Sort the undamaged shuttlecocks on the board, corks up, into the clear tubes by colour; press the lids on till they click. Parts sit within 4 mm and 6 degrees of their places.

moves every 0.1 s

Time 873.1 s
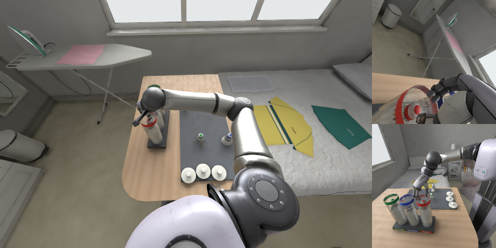C557 R456613335498600501430498572031t513517605i519560605m505560606r491534553e548585320 E479557

Ri500511500m500512500r500500502
hold
Rm500504499
hold
hold
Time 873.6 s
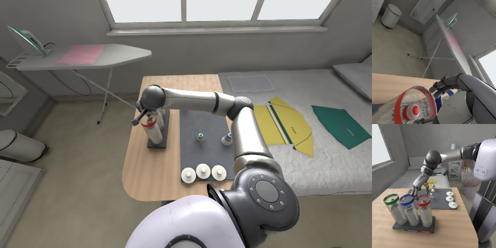C557 R456613335498600501430498572050t513508605i520570605m505571605r491534555e548585320 E479557

R505493503
R514488508
R531489514500505500500e526495495
R546495518500510500500e539498490
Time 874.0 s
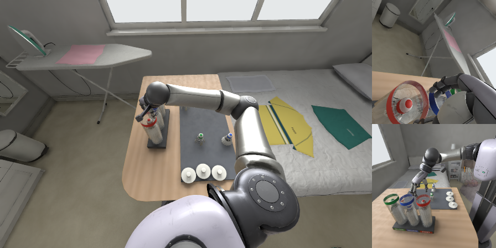C557 R462610338498600501432498573050t513508605i520570605m505571605r491534555e551583320 E479557

R559505517499515500500e549501484
R566512514499518499500e554501479
R569518510499519499500e556500474
R569521506499519499500e555498470
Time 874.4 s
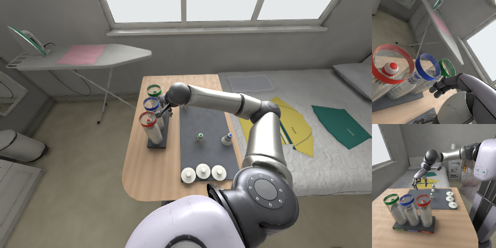C557 R482614343499600501447499585050t513508605i520570605m505571605r491534555e567584314 E479557

R569524502499519499500e553495466
R568525500499519499500e550493463
R568526498500519499500e548491459
R568527497500520499500
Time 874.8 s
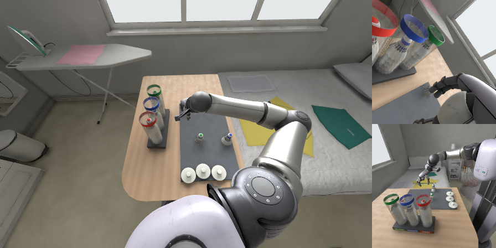C557 R503622343499600500465500594050t513508605i520570605m505571605r491534555e584582303 E479557

R567528495500520499500
R567529494500520499500
R566530493499519499500
R566530492499519499500
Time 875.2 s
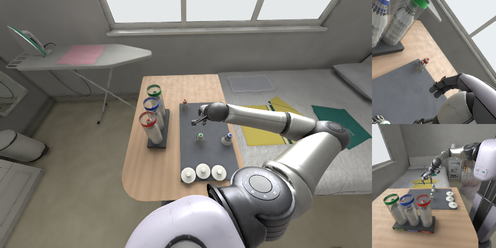C557 R525631342500600500486500599050t513508605i520570605m505571605r491534555e596576290 E479557

R566531491500519500500
R566532490500519500500
R565533489500519500500
R564533489500519499500
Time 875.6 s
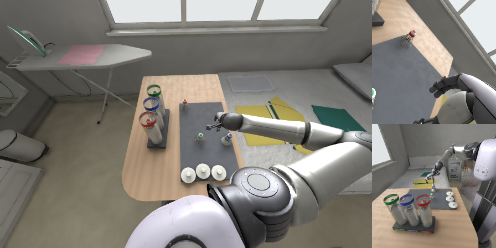C557 R545641339499600500507500600050t513508605i520570605m505571605r491534555e602569277 E479557

R561533489500519499500
R556532489500517499500
R544528490500512500500
R532523492500507500500
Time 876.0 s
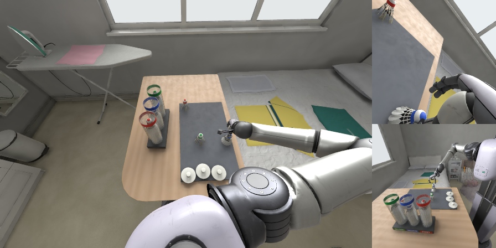C557 R562651336500600500523500597050t513508605i520570605m505571605r491534555e604566271 E479557

R519514495
R509507498
hold
hold
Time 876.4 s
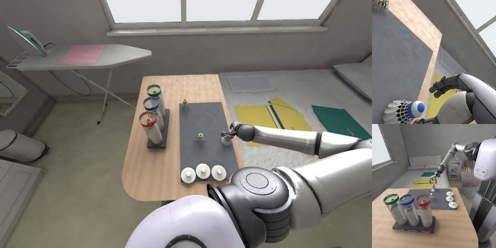C557 R566654335500600500525500597050t513508605i520570605m505571605r491534555e604565270 E479557

hold
hold
hold
hold
R498499501
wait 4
R499510499t500505500i500495500m500495500
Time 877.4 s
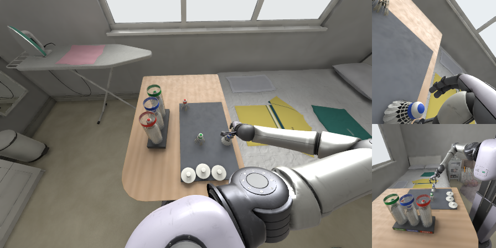C557 R566654335500600500525500597050t513508605i520570605m505571605r491534555e604565270 E479557

R499520499
R499526499m500495500
R499524500t500504500i500495500m500495500
R499517500t500504500i500495500m500495500
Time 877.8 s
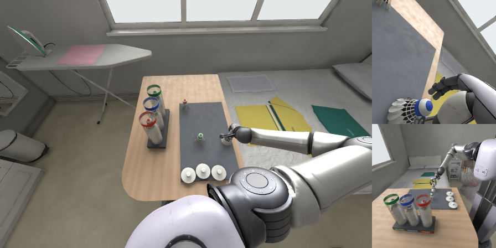C557 R566661335500600500525500597040t513513605i519565605m505566605r491534555e603568273 E479557

Rt500504500i500495500m500495500
Rt500505500i500495500m500495500
Rt500505499i500495500m500495500
Rt500505499i500495500m500495500
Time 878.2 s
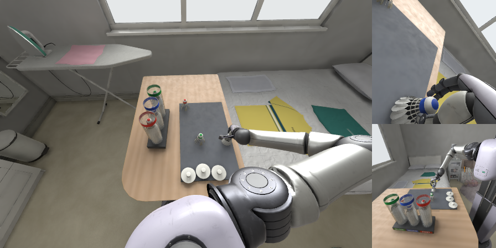C557 R566663335500600500525500597028t513518605i519559605m505559605r491534555e603570275 E479557

Rt500505500i500495500m500495500
Ri500495500m500495500
R498497500t500499500i500495500m500495500
R494489500t500502499i500499499m500500499
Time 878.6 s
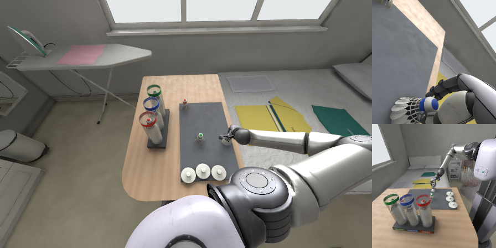C557 R565663335500600500525500597022t513520605i520554606m505555606r491534555e603570275 E479557

R488479502500498500500m500501499r500500499
R477465504500494500500
R466455507500490500500e500491496
R457449509500487500500e499492501
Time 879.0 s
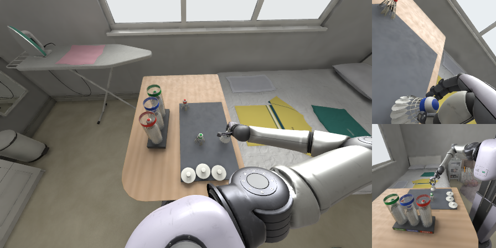C557 R560654337500600500520500598022t513521604i520555605m505556605r491534554e603568273 E479557

R452447510500486499500e498498506
R448447511500485499500
R446448511500485500500
R445449511500484500500
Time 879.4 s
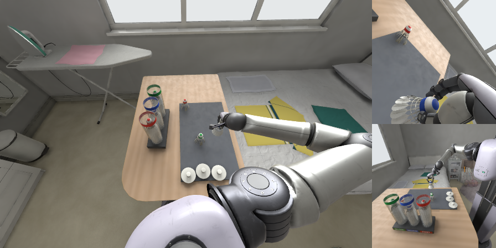C557 R545638340500600500505500600022t513521604i520555605m505556605r491534554e602568276 E479557

R444450511500484500500
R442451512500484500500
R441452512500484500500
R440454512500484500500
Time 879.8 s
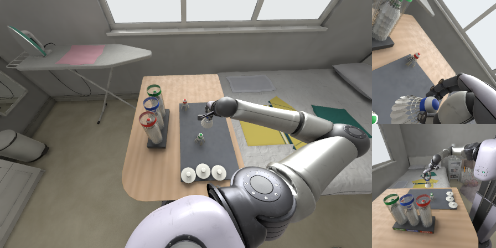C557 R527623344500600500488500599022t513521604i520555605m505556605r491534554e598573286 E479557

R439456512500485500500
R438457513500485500500e460515549
R437459513500485500500
R436461513500485500500
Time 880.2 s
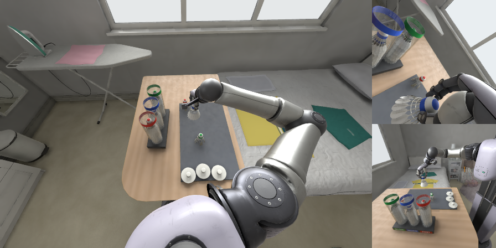C557 R508609348500600500472500596022t513521604i520555605m505556605r491534554e586578301 E479557

R434464513500484500500
R433467513500484500500
R431470513501484500500e440498534
R430475513501485500500
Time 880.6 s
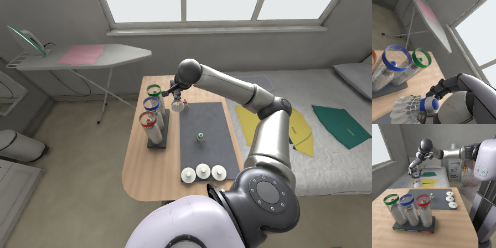C557 R488599352500600499456501590022t513521604i520555605m505556605r491534554e568578314 E479557

R429481514501485500500
R431488514500486501500
R435496512500488501500
R446501510500492501500
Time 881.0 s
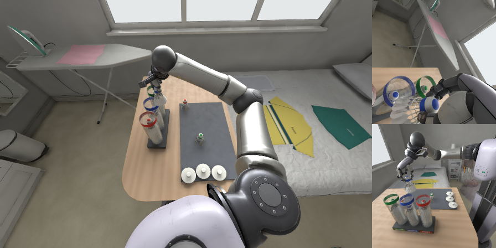C557 R467594357500600499443501582022t513521604i520555605m505556605r491534554e549576321 E479557

R459504507
R475507504501498500500e477503502
R487508501e490507500
R495507500
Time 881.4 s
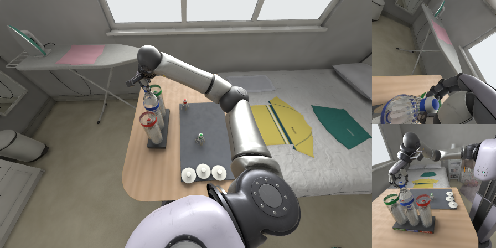C557 R457596359500600499440501580022t513521604i520555605m505556605r491534554e540576322 E479557

hold
hold
hold
hold
hold
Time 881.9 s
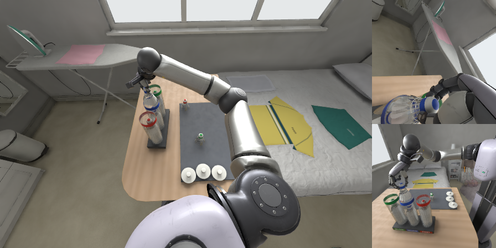C557 R456597359500600500439500580022t513521604i520555605m505556605r491534554e540577322 E479557

hold
R500499498
R500499497
hold
R500499498
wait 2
R500501499
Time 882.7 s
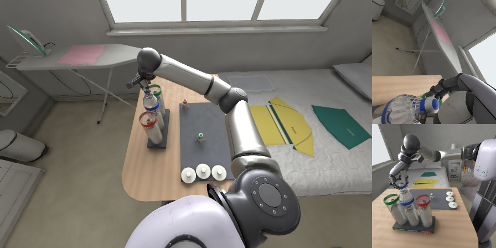C557 R456597359500600500439500580022t513521604i520555605m505556605r491534554e540577322 E479557

R501503499
R501505499
R501506499
R500506499
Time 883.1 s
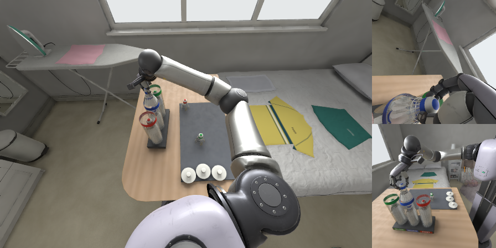C557 R457599359500600500439500580022t513521604i520555605m505556605r491534554e541577322 E479557

R500507499
R499510499
R499515499
R499525498500500499500
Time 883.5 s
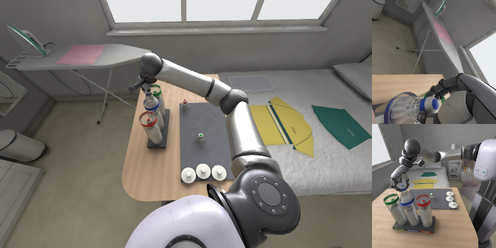C557 R457602359500600500440500580022t513521604i520555605m505556605r491534554e541578322 E479557

R498534498
R498537498e501519497
R498535499500500499500
R499524499
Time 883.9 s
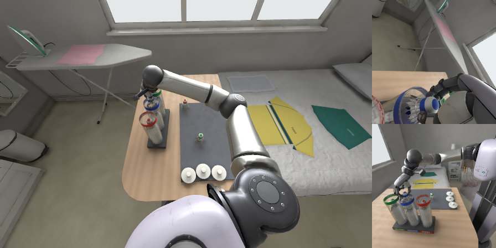C557 R456613359501600500440501580022t513521604i520555605m505556605r491534554e542583321 E479557

hold
hold
hold
hold
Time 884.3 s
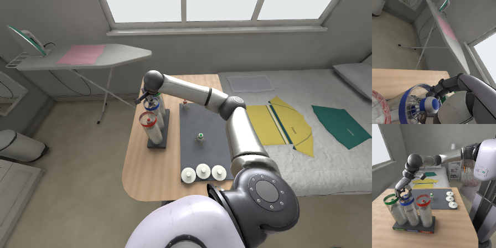C557 R456616359502600499440501580022t513521604i520555605m505556605r491534554e542585321 E479557

hold
Rt500501500
R499498498t499500500i500499500
R499496498t500498500i500502500m500502500
R499493498t500497500i500503500m500503500
R499490499t500496500i500505500m500505500
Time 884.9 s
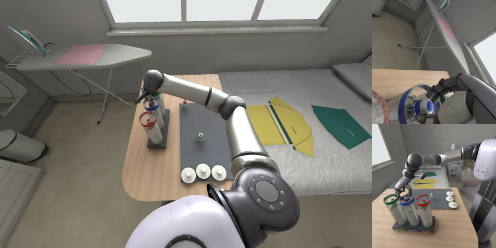C557 R456615359502600499440501580026t512519604i520557605m505558605r491534554e542585321 E479557

R500489499t500491500i500510500m500509500
R500491499t500490500i500512500m500511500r500500501
Ri500510500m500509500
hold
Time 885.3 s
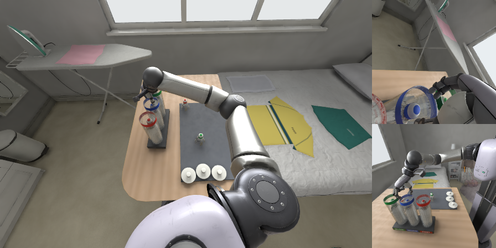C557 R456613359502600499440501580047t512509604i520569605m505569605r491534555e542583321 E479557

hold
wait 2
R504489498t500504500i500497500m500497500
R511481497501499500500i500498500m500499500
R527478494501495500500i500497500m500497500
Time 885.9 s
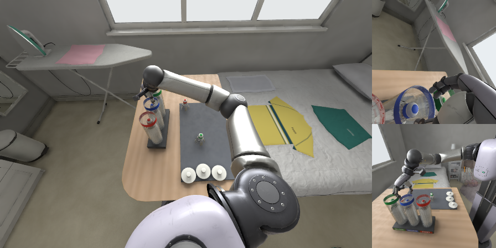C557 R458610358502600500439501580045t512510604i520568605m505569605r491534555e543582321 E479557

R544484488500491500500t500502500i500499500m500499500
R556497481500487500500t500502500i500499500r500500499e561504485
R561511473499485500500i500499500r501500500e569509477
R558523466500483500500t500499500m500499500r500500501e568510471
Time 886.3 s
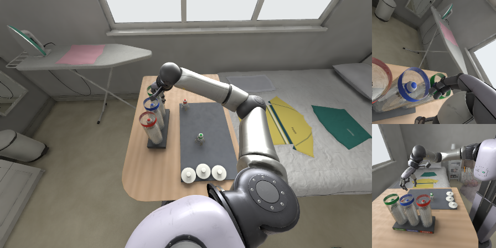C557 R472608354501600500431501572042t513513604i520567605m505568605r492534555e559582318 E479557

R553530460500483500500t500499500r500500501e565507466
R546536455500483500500e560504463
R540539452499483500500e554501462
R534542449499483500500
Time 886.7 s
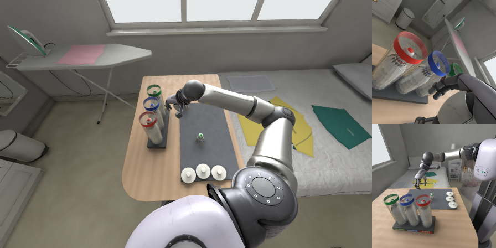C557 R488618342501600501419500558042t513512604i520567605m505567605r492534556e578584307 E479557

R530543447499483501500
R525544446499483501500
R521545445499483500500
R517545443499483500500
